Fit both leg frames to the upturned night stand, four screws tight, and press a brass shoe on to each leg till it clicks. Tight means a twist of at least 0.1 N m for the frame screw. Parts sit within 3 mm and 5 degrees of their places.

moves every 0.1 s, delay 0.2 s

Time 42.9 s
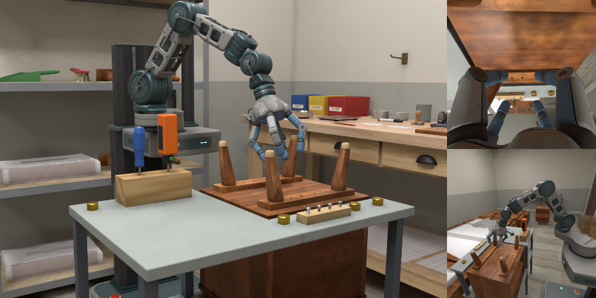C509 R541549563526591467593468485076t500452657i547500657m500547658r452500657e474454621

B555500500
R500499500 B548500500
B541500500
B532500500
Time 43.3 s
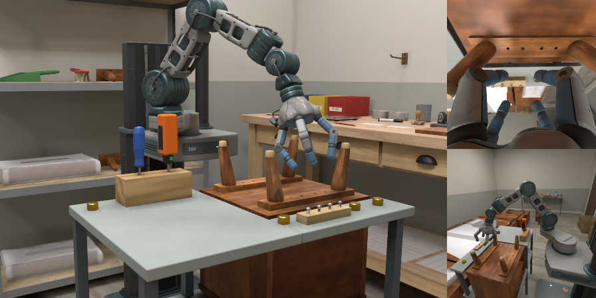C509 R556549540526591467593468485076t500452657i547500657m500547658r452500657e489454599

B521500500
B509500500
hold
hold
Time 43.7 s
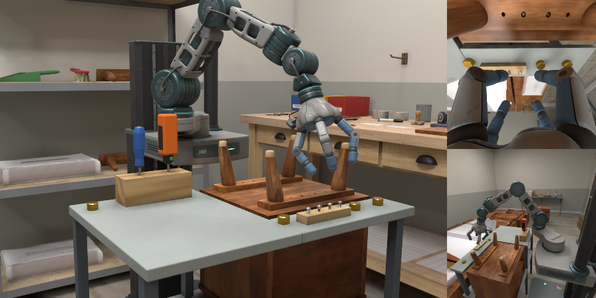C509 R564549528526591467594468485076t500452657i547500657m500547658r452500657e497454586

hold
hold
hold
R502504497503500502500t500502500i498500500m500497500r502500500
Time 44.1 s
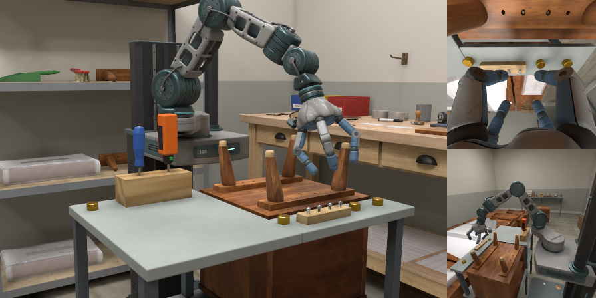C509 R564549528526591467593468485076t500452657i547500657m500547658r452500657e497454586

R504509494506500505500t500512500i488500500m500487500r512500500
R506513492509500508500
R506513492511500509500t500512500i488500500m500487500r512500500
R506513491512500510500t500511500i488500500m500487500r512500500
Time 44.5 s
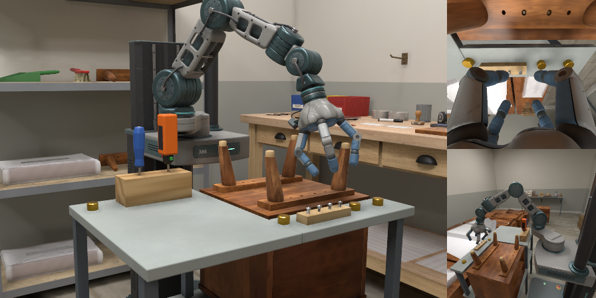C509 R565550526523593471594471484069t500456657i544500658m500544658r455500657e499456584

R506513491512500510500t500511500i488500500m500487500r512500500
R505513493511500509500t500511500i489500500m500494499r512500500
R504513494510500508500t500505500i495500500m500494499r505500500
R503511495508500506500t500501500m500498500
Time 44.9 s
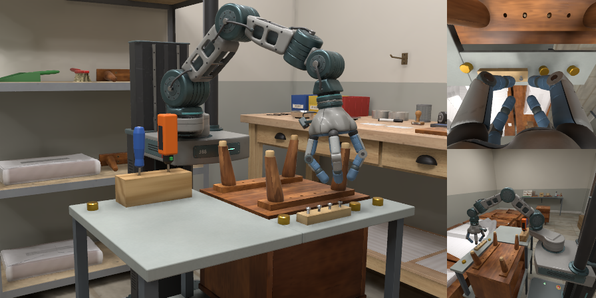C509 R567556523510599487597488480037t500472657i529500658m500527658r471500658e510464575

R502510497505500504500t500507497i488500495m500486495r511500495
R500505499502500502500t500501500i498500500m500499500r502500500
Rt500508497i488500495m500489495r512500495
R500500500t500497502i503500502m500504502r497500502
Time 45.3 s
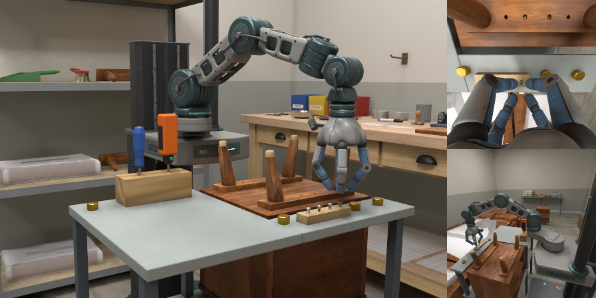C509 R568561522501600500598499479024t500478657i522500657m500520657r478500657e518472569

Rt500498501i504500502m500505502
Rt500496502
R500504500
R500512500
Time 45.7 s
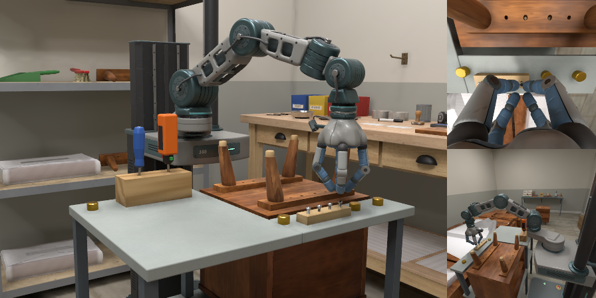C509 R568561522500600500598500479020t500480657i518500656m500518656r481500656e518473569

R500518499
R500519499
R500515500
hold
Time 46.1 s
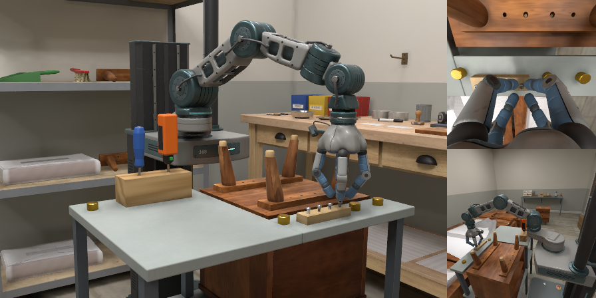C509 R568566521500600500598500479024t500478658i521500657m500522657r479500657e519475568

hold
hold
R500500500
Rt500505500i495500500m500496500r505500500
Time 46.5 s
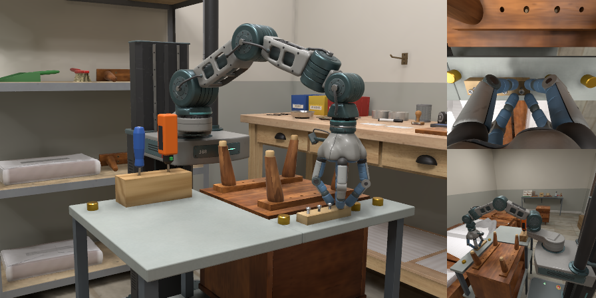C509 R568570521500600500598500479024t500478658i521500657m500522657r479500657e520476567

R500501500
Rt500505500i495500500m500495500r505500500
Rt500505500i495500500m500495500r505500500
Rt500505500i495500500m500495500r505500500
R500500500t500505500i495500500m500495500r505500500
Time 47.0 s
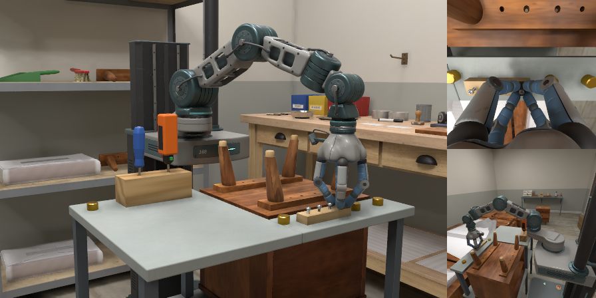C509 R568570521500600500598500479015t500484658i516500658m500517657r484500657e520476567

Rt500506500i497500500m500495500r503500500
Rt500503498i495500497m500495497r505500497
Rt500507495i488500493m500488493r512500493
Rt500511493i481500489m500482489r518500489
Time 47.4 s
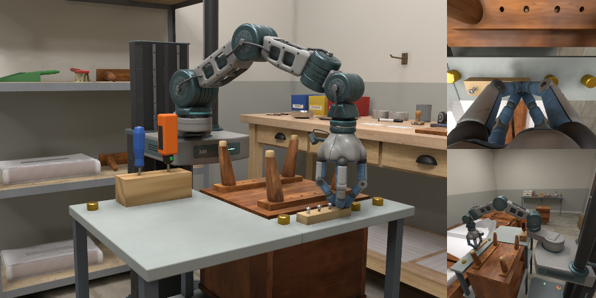C509 R568570521500600500598500479008t500488659i514500659m500514659r487500658e520476567

R500498500t500511493i482500489m500482489
R500487500
R500475502t500510494
R497471511498501498500
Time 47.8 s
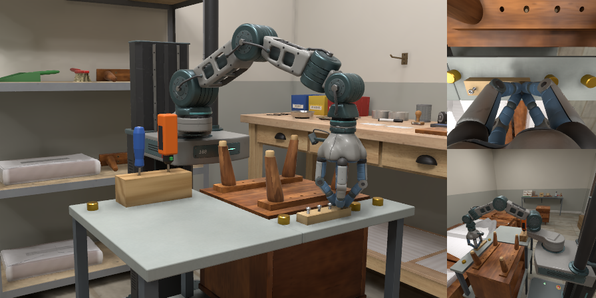C509 R568569521500600500598500479005t500489656i512500657m500513657r488500657e520476567

R493475522495500495500
R488481531492500490500
R485487536490500486500
R483491538490500485500e451469533
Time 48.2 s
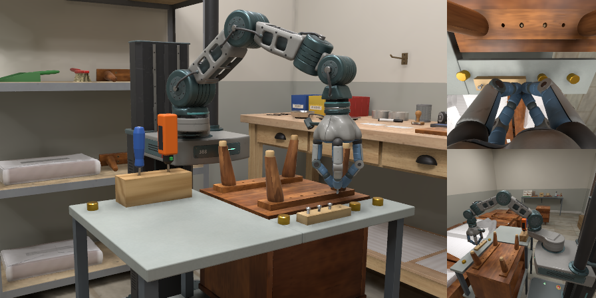C509 R567558527505600494598494479005t500489656i512500657m500513657r488500657e515467573

R480494539490500485500
R475495543493499487500
R472496547497499491500
R469498547500499496500
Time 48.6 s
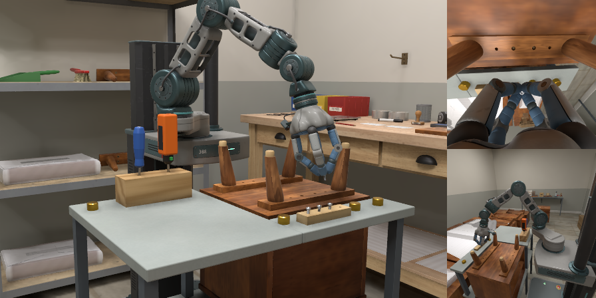C509 R560555543526594479594470482005t500489656i512500657m500513657r488500657e496453587

R467500545502499499500
R464501542504499500500
R462502541505500502500
R461503538506500506500
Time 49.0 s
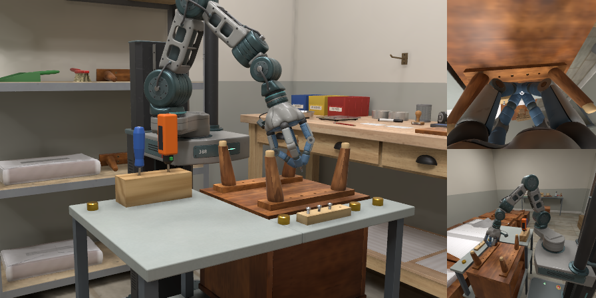C509 R548554563533592478592463484005t500489656i512500657m500513657r488500657e480445599

R461505535507499510500
R463506531509499514500t500509496i483501490r517501490
R465507527510500517500
R466511524509500517500e502503501
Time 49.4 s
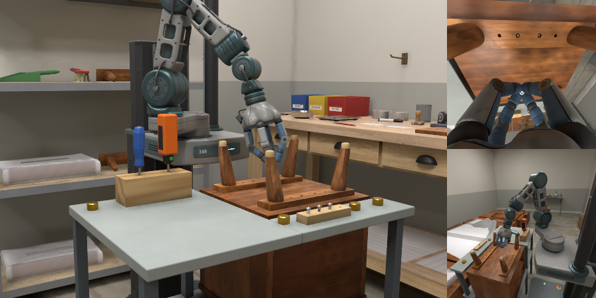C509 R531555579525596486594473481005t500489656i512500657m500513657r488500657e468442606

R467514520508500516500e504506501
R472516515506500511500
R483516508503499506500
R493512503
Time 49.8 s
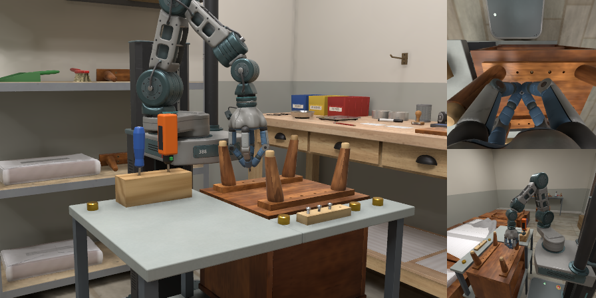C509 R517560589503600498598496479006t500489657i512500657m500513657r488500657e467443607

hold
hold
hold
R501504501
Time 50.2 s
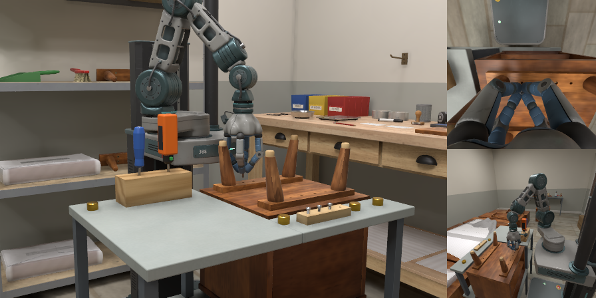C509 R514564591500600500598500480006t500489657i512500657m500513657r488500657e469444606

R500509501
R500512501
R500512500
R500511500i483501490m500482489r517501490
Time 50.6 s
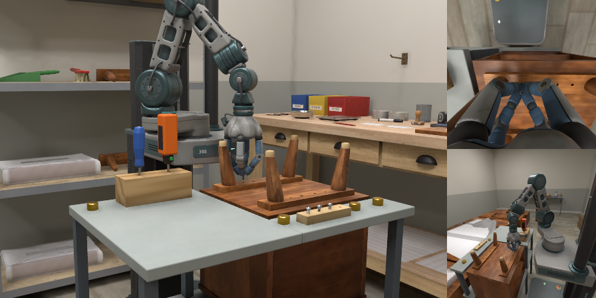C509 R514566591500600500598500480006t500489657i512500657m500513657r488500657e471444606

R500510500i483501490r517501490
R500506500i483501490r517501490
Ri483501490r517501490
Ri483501490r517501490
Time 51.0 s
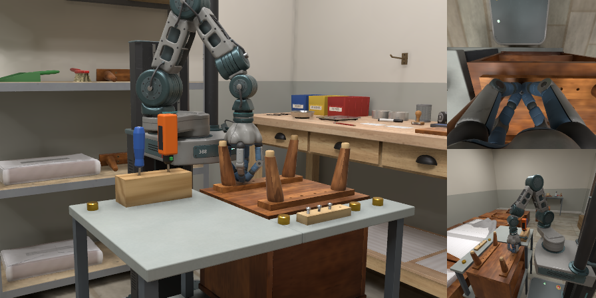C509 R514571591500600500598500480005t500489657i512500657m500513657r488500657e475446604

Ri483501490r517501490
Ri483501490r517501490
Rt500505497i491501495m500491495r509501495
R500499500t500499500i499500500m500500501r501500500
Rt500498500i502500500m500502500r498500500
Rt500496500i504500500m500504500r496500500
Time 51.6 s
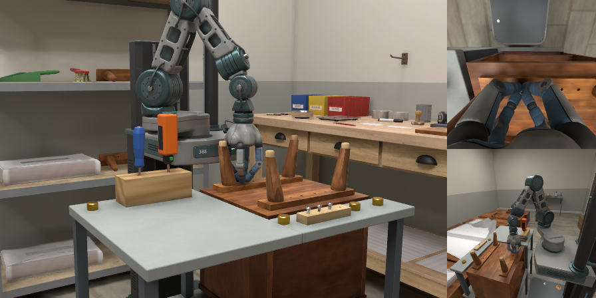C509 R514571591500600500598500480006t500489657i512500657m500513657r488500657e475446604

R501494499t500492500i508500499m500508499r492500499
R502483499t500492500i508500500m500508500r492500500
R510476494499500497500i505500500m500504500r495500500
R521476486497501492500t500498500
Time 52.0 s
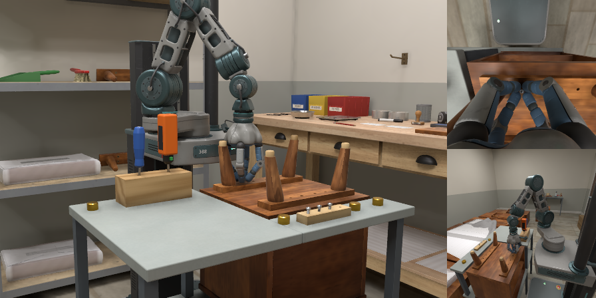C509 R514570591500600500598500480015t500484657i517500657m500518657r484500657e474446604

R529480480495501487500m500499500
R530485477494500484500
R529489475493500483500
R530492471492500483500
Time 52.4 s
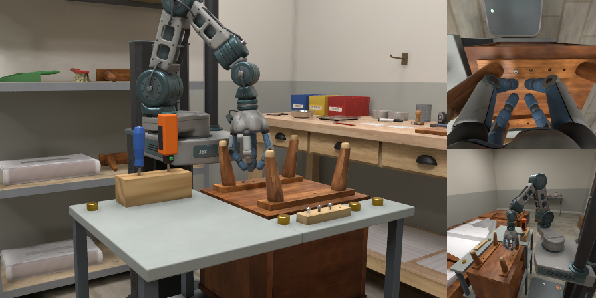C509 R522560585511599496597489479025t500478657i522500657m500522657r479500657e468443606

R532493467492500486500e506506494
R534493462493501491500e515508489
R534494458495501496500e522510484
R534496456496500498500
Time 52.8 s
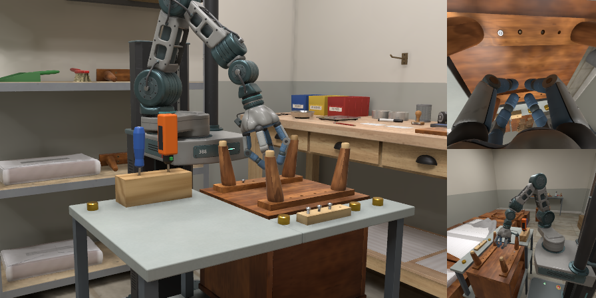C509 R535556573532593485592465482024t500478657i522500657m500521657r479500657e468444604

R530497454497501500500
R527498453497501501500
R526499453499501504500
R523501454503500510500
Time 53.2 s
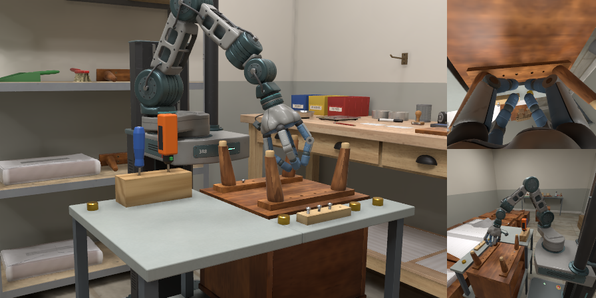C509 R548554554535591479591461483024t500478657i522500657m500521657r479500657e478448596

R519502457507500514500
R516503462509501516500
R513505464509501516500
R511508464509500514500
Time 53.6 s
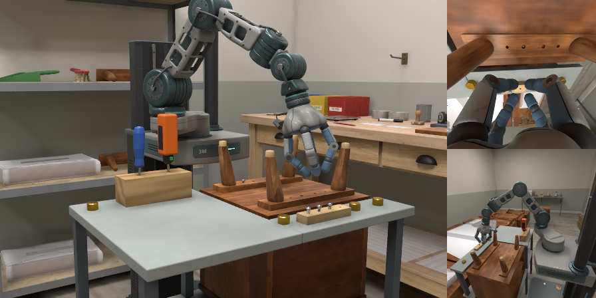C509 R557554535523596484595474481024t500478657i522500657m500521657r479500657e492456583

R508512468508500511500
R504515477505500507500
R502513487502500503500
hold
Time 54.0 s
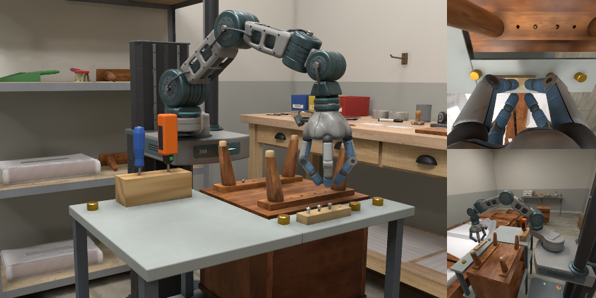C509 R561558520503600498598497479024t500478657i522500657m500521657r479500657e510469569

R500501498
hold
hold
R500508500
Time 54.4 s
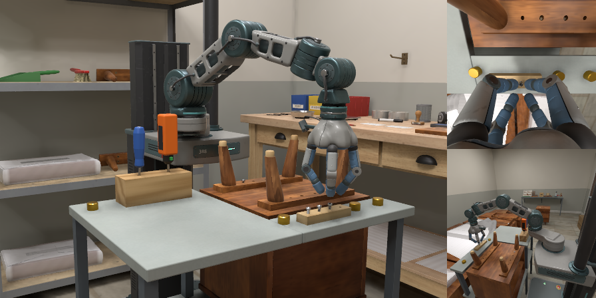C509 R561561517500600500598500479024t500478657i522500657m500521657r479500657e513474566

R500516500499501500500
R500520499
R500517499
R500510500
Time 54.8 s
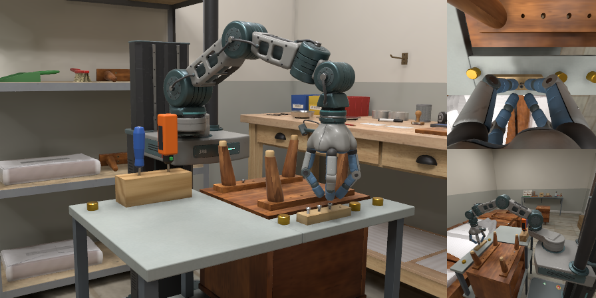C509 R561565517500600500598500479024t500478657i522500657m500521657r479500657e513475566

hold
R500500501
hold
hold
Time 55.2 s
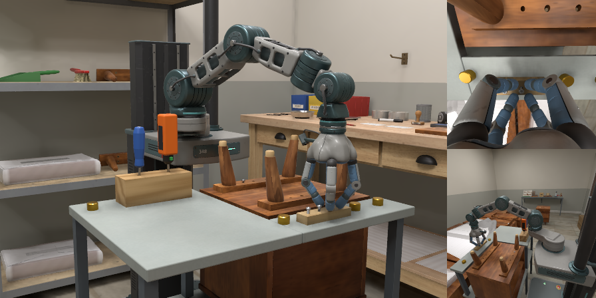C509 R561569517500600499598500478024t500478657i522500657m500521657r479500657e514477565

Rt500504500i495500500m500496500r504500500
R500501500
Rt500504500m500496500r504500500
Rt500504500i495500500m500495500r505500500
Rt500504500i495500500
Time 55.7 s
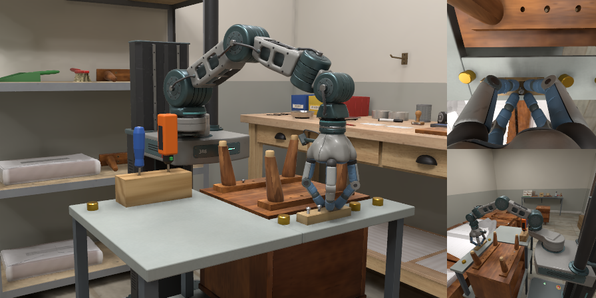C509 R561570517500600499598500478019t500481657i519500657m500519657r481500657e514477565

Rt500505500i495500500m500495500r505500500
Rt500505500i495500500m500495500r505500500
Rt500501500i499500500m500499500r501500500
Rt500504498i492500496m500493496r507500496
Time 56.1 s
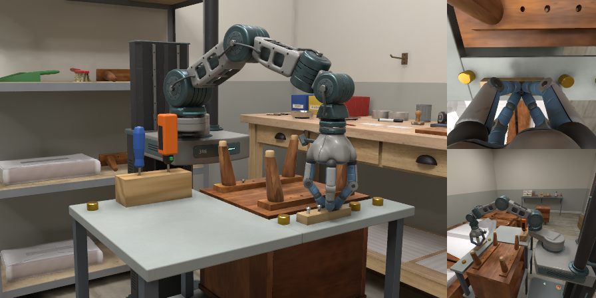C509 R561570517500600499598500478010t500486657i514500658m500514657r486500658e514477565

R500498500t500508495i486500492m500486492r514500492
R500488500t500511493i482500489m500482489r518500489
R499477501e493493504
R497473509499500499500e487484510
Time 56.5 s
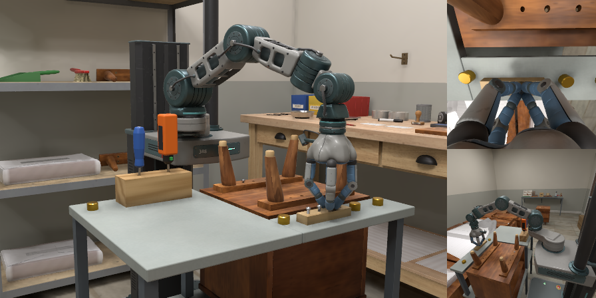C509 R561570517500600499598500478006t500487657i512500658m500513657r487500657e514477565

R495475518497500496500
R493480528493500492500
R490486535490500488500
R488491538489500486500
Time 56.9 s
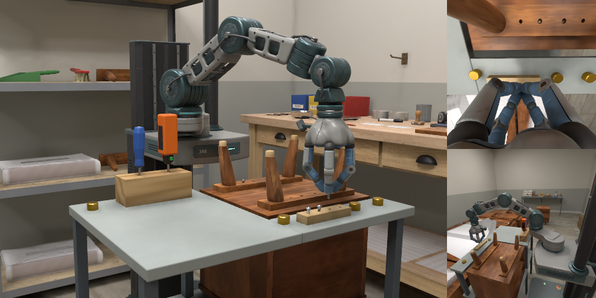C509 R560560520503600497598497478005t500488656i512500657m500512657r487500657e509470569

R488494539490499486500
R487496542492499487500
R487496547495499488500
R486497550499499492500
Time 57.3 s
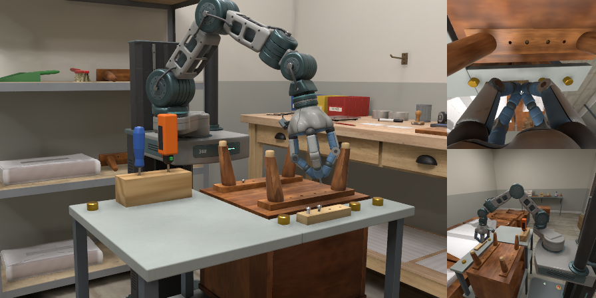C509 R557555535521596481595476481005t500488656i512500657m500512657r487500657e493456584

R487499550503499496500
R487500550505499498500
R487500550505499499500
R487501550506498500500
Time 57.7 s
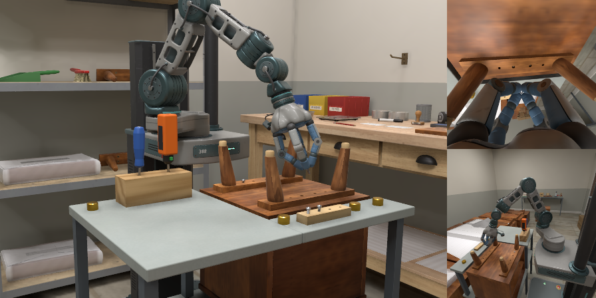C509 R552554556533592478591463483005t500488656i512500657m500512657r487500657e481448597

R488503550507498502500
R488504548508499507500e494500512
R489504545509499512500e503500507
R491505541508499515500e513501504
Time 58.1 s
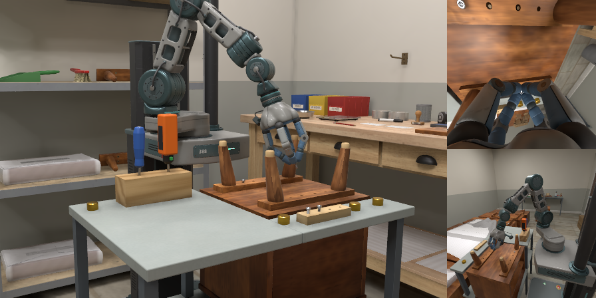C509 R547554577534593486591464482005t500488656i512500657m500512657r487500657e475445604

R493507538507499517500
R492510538505500517500t500509496
R492513536503500515500
R495516526502500510500
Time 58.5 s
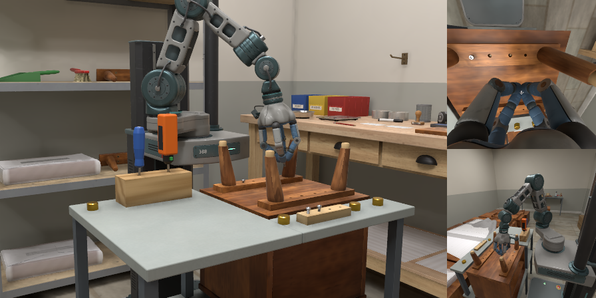C509 R543556595516599497597484480005t500488656i512500657m500512657r487500657e479445607

R497516516501500505500
R498510507
R499504502
hold
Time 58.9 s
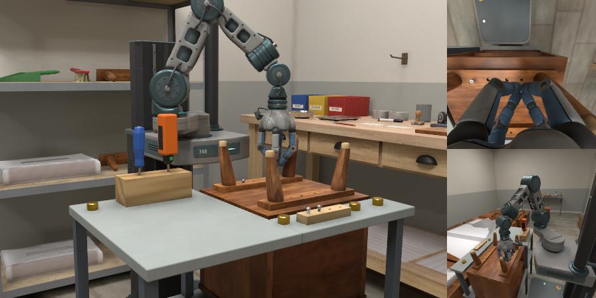C509 R540563607500600500598500479005t500488657i512500657m500512657r487500657e488447608

hold
hold
R501504500
R501509500500499501500
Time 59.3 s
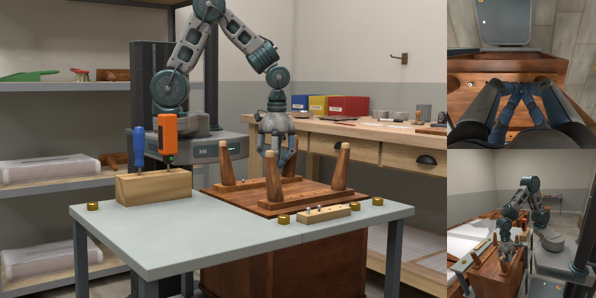C509 R540564608500600500598500479005t500488657i512500657m500512657r487500657e489447608

R501512500
R500512500500500500500
R499511500
R499511500
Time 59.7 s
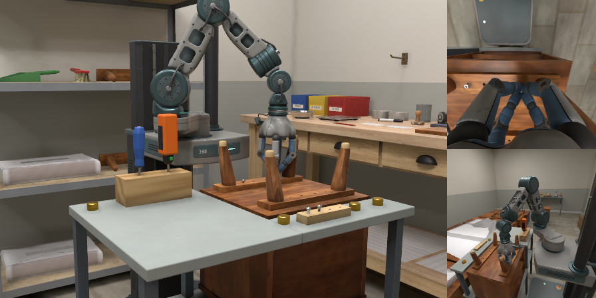C509 R540568608499600500598501480005t500488657i512500657m500512657r487500657e492449608

R500508500i487500493m500489494
Rr514500492
Rt500507496
Ri487500492
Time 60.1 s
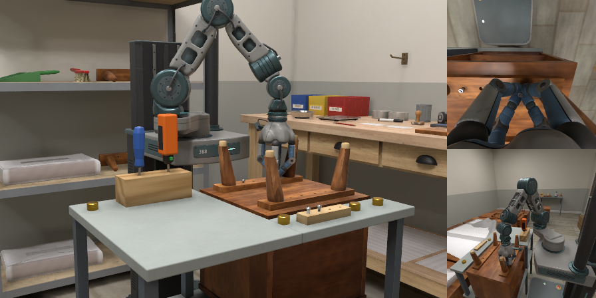C509 R540571608500600500598500480000t500490656i509500655m500509655r490500655e494450608

hold
R500497500
R500492500
R500489500
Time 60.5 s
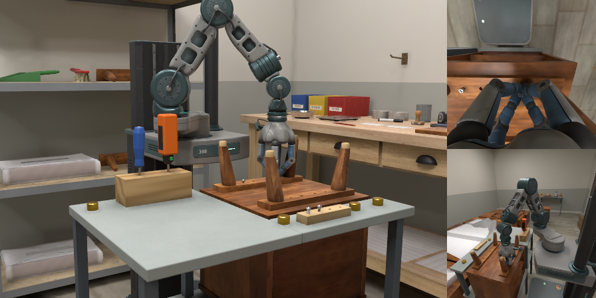C509 R540571608500600500598500480000t500490656i508500655m500509655r490500656e494450608

R500489500
R500492500
hold
hold
